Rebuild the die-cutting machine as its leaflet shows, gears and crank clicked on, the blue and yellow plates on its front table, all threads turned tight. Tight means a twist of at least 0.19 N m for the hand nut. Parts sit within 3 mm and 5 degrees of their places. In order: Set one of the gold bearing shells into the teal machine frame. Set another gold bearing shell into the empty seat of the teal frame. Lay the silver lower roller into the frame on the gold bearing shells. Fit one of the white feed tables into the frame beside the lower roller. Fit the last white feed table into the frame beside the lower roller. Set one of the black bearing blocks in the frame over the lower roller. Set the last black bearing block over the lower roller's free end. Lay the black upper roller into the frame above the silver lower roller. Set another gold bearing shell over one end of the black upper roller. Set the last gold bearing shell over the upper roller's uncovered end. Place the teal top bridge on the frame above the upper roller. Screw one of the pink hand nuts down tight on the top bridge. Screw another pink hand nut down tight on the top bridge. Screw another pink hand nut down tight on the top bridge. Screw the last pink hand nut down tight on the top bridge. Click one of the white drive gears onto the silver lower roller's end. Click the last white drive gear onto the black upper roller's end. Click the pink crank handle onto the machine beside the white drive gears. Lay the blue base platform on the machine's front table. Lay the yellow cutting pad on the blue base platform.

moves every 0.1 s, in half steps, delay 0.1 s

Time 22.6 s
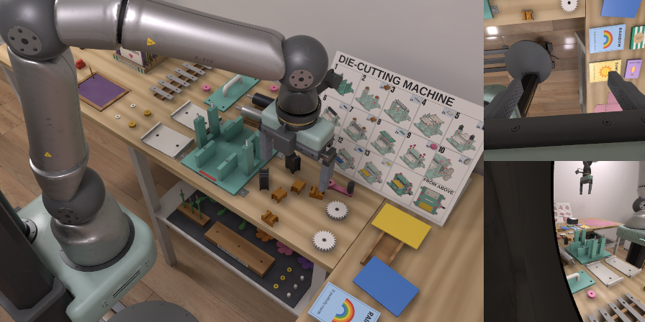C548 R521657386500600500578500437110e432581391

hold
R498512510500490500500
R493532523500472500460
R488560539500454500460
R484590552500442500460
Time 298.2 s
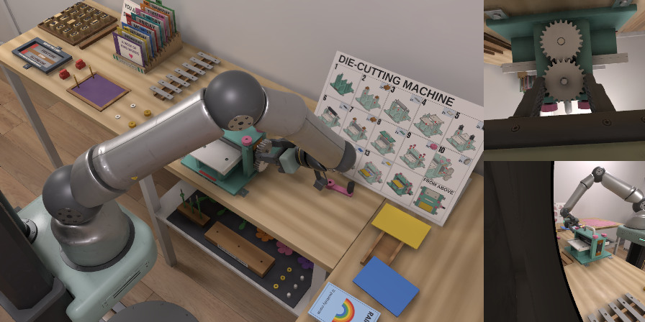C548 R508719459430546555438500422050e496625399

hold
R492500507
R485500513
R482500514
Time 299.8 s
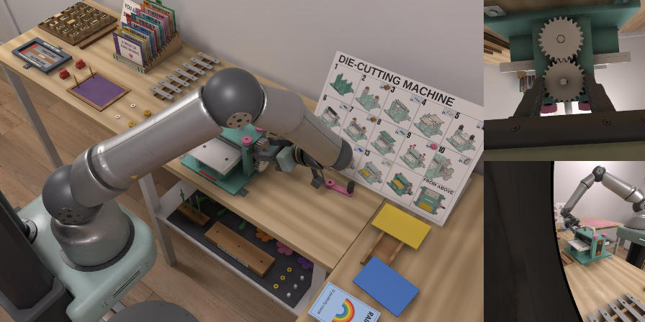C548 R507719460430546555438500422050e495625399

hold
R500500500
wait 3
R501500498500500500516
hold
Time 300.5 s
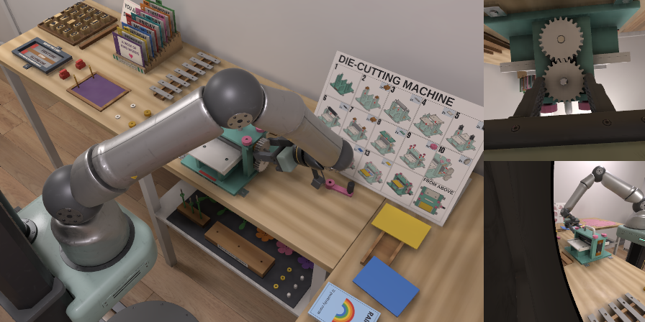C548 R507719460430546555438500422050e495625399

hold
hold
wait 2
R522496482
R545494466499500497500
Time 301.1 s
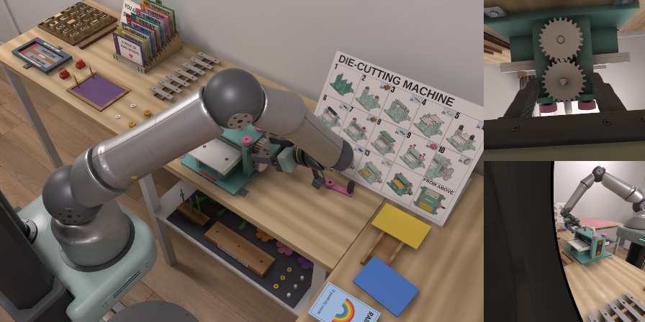C548 R508719460430546555438500422066e496625398

R550500468489500481500
R545508479477500465474
R544516487467498453500
R549522490461498446500
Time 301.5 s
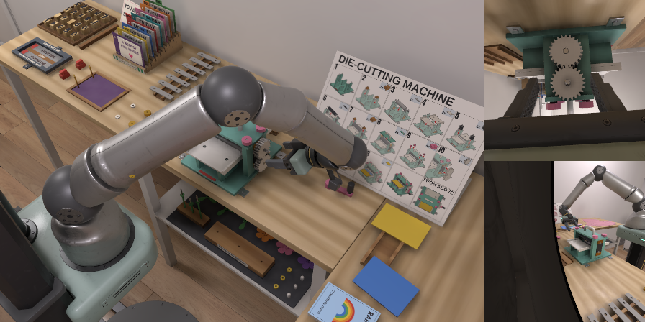C548 R519720453440564549438502422051e491619402

R552522493460498444500
R550520493458496443500
R551520495458496443500
R551518495458496443500
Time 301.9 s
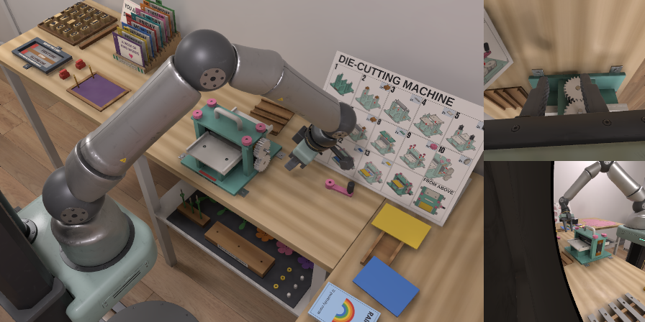C548 R530725451474594522441503419040e480610415

R552518493458496443500
R551518495458496443500
R549518494458498445500
R547518493460498448500
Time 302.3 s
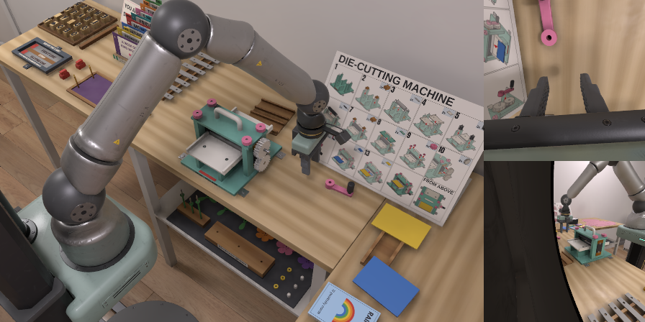C548 R541729450516598492444502417040e468610436

R540524495473498463500
R528528493485498480500
R517520492
R505506498497500496500
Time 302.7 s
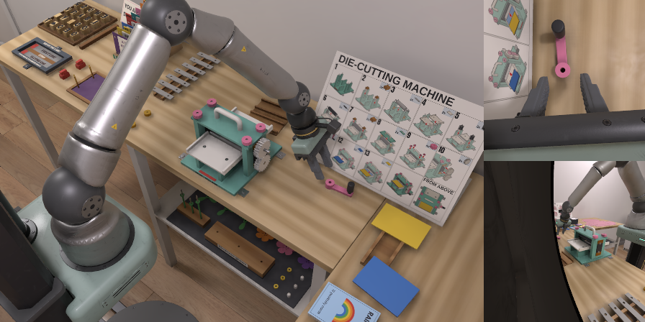C548 R549734449537589476446500416040e464618450

hold
hold
R505522498
R511542494497500501500
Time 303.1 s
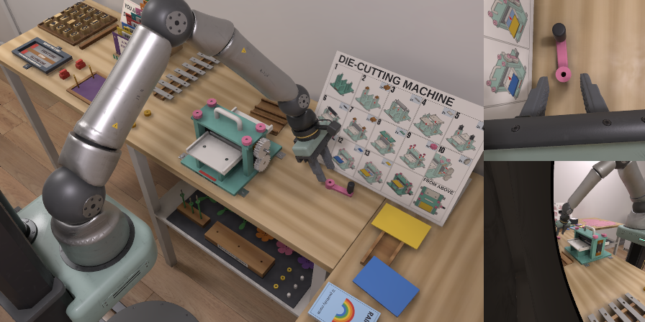C548 R549734448538589475446500416040e464620451

R515544492
R512532493
R507518494
hold
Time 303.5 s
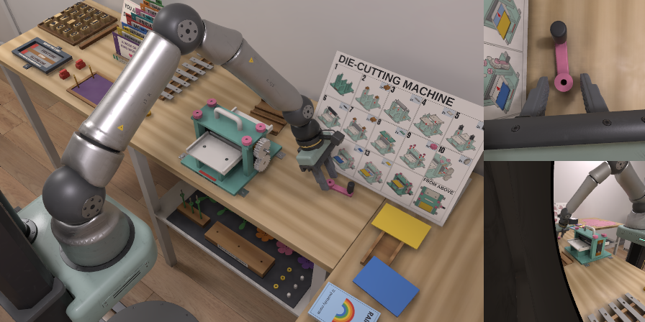C548 R552743447538589474446499416040e468625453

R500500500
R500500500500500500475
hold
hold
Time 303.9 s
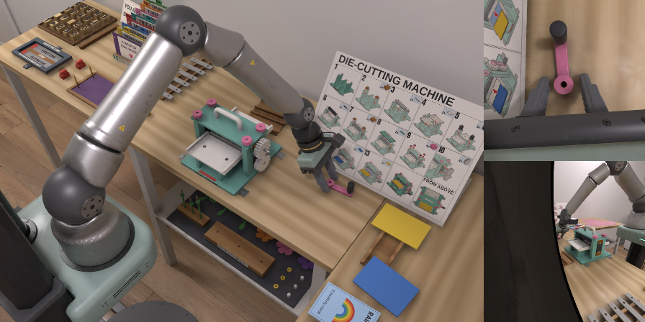C548 R552743447538589474446499416023e468626453

hold
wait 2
R496478503506500507490
R492456503514502518500
R479452501526504534500
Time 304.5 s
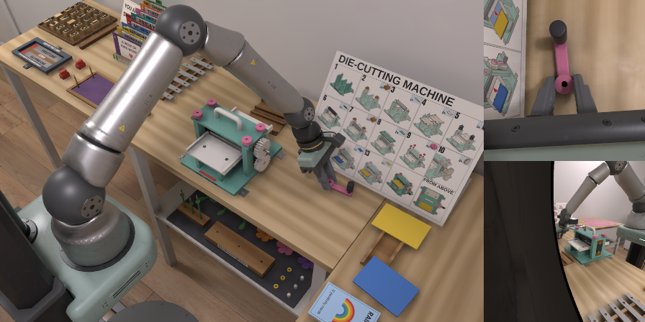C548 R552740447535591477446499416023e470620446

R464460505539502549500
R452462508544502556500
R445466509545504559500
R441470512546504561500
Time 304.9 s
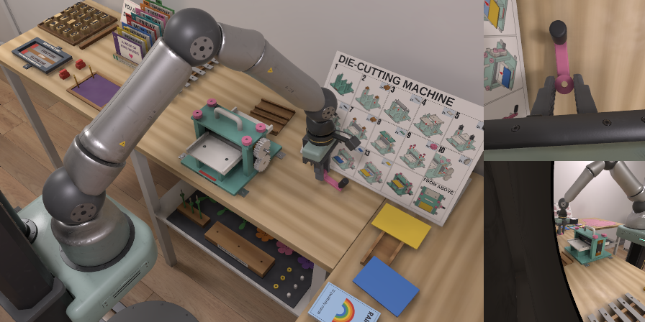C548 R543731448499600503443502418023e481613419

R440472510546504562500
R437474508546504562500e551538416
R436474510545504563500
R436476510544502562500
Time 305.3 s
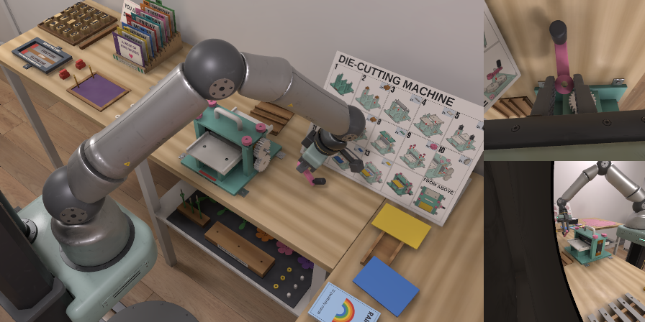C548 R530725450457583536440503420023e492620402

R437478512543502560500
R444482516532502546500
R454488518519502526500
R471494515509500513500
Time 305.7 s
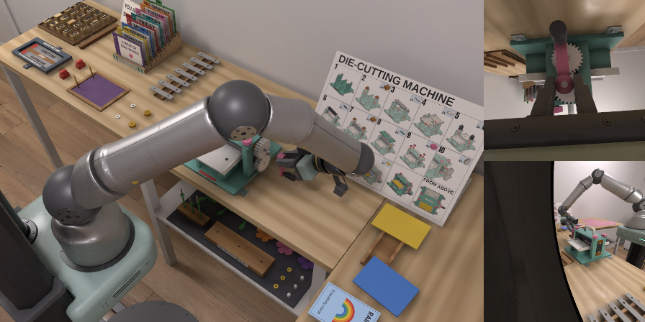C548 R517720453432549554438500422023e498628394

hold
hold
hold
hold
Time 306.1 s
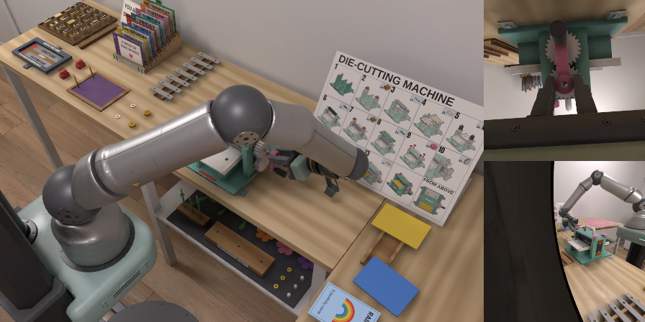C548 R515720454430545556438500422023e498629394

R496502503
R491504505
R491502505
R493500506
R492500507
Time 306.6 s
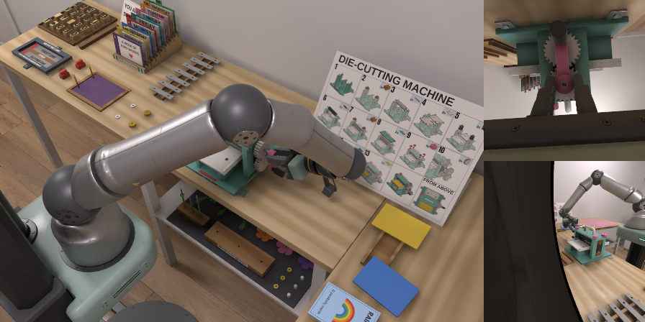C548 R513720455430545556438500422023e498629394

R489500508
R489500508
R492502507
R496502503
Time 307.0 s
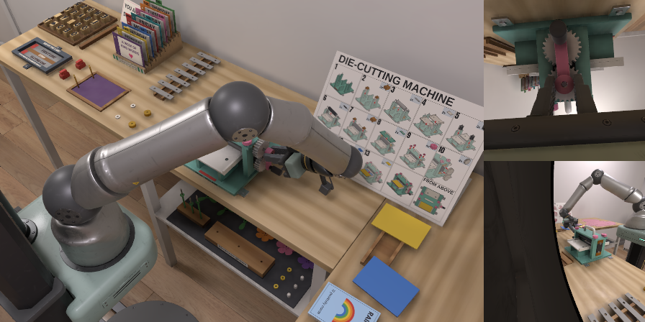C548 R511720457430545556438500422023e497628395

R500500500498500499500
hold
hold
R491500505
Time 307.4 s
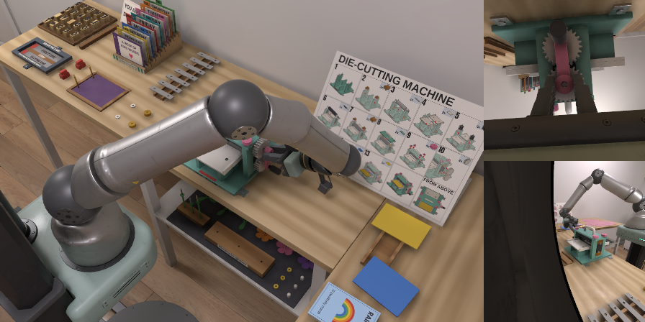C548 R511720457430546555438500422023e497628395

R483500512
R482502514
R485502513
R482502514
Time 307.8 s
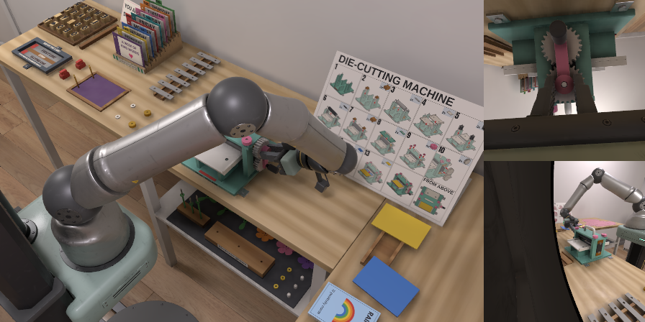C548 R509720458430546555438500422023e497626396

R482502516
R482502516
hold
R487502509
R493502506
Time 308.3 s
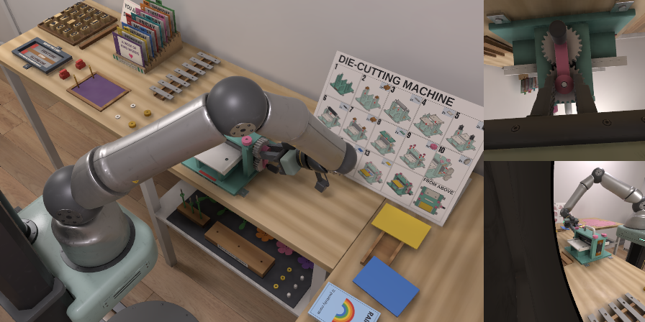C548 R509720458431547555437500422023e496626396

R500502500
R506502496
R507502494
R507502494
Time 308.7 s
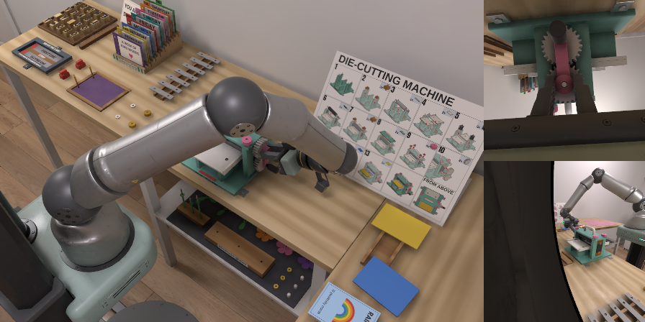C548 R510720458430546555438500422023e497627396

hold
hold
R500500500
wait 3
R501500498500500500513
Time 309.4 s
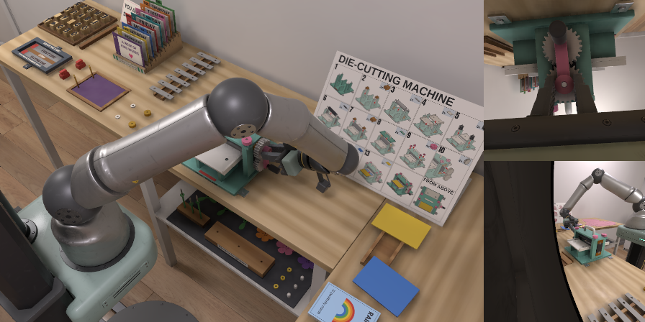C548 R510720458430546555438500422023e497627396

hold
hold
hold
R520490485
R541484464497500496540
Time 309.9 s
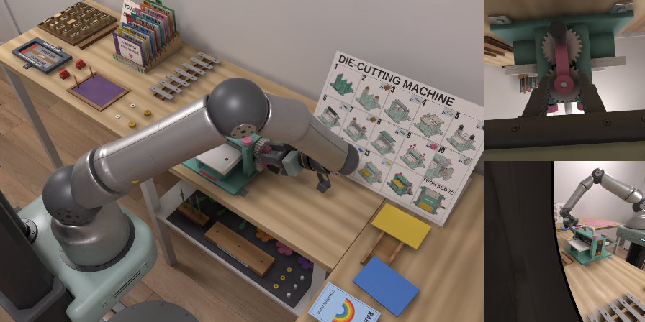C548 R510720457430546555438500422036e497627395

R554492437489502486540
R561500418483504474526
R567506405480506468500
R570512398476508467500
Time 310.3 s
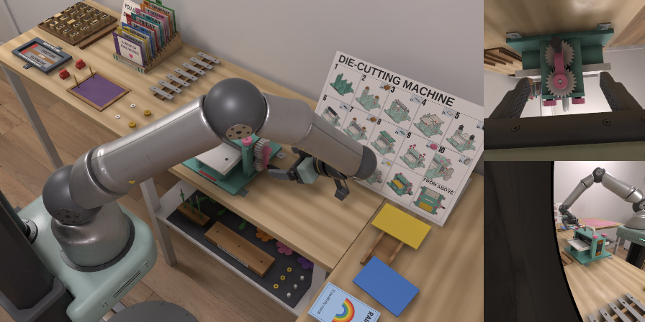C548 R523719442439560552436501423092e494622391

R570512394475508464500
R570512394475508464500
R570512394477508465500
R572514394477508465500
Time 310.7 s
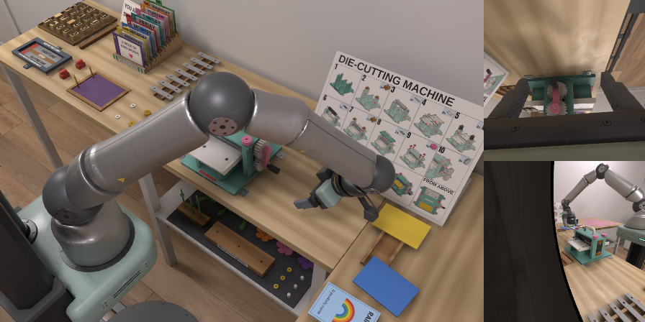C548 R539721419461582542432505427092e490617387

R572514394478510463500
R572512394478510463500e490490475
R570512394479510464500
R572514394481508465500
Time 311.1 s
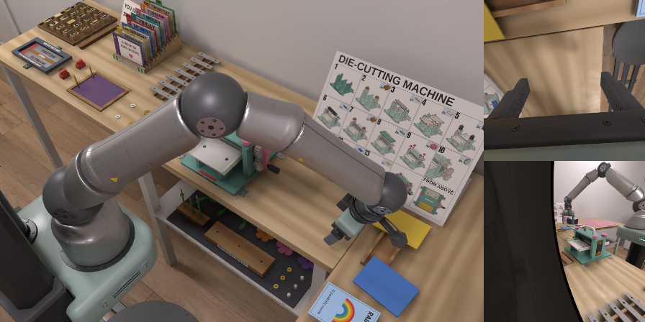C548 R555724395488595529429512430092e488615382

R570518398480508466500
R564522406483508470500
R547528438489506481500
R528530469495502491500
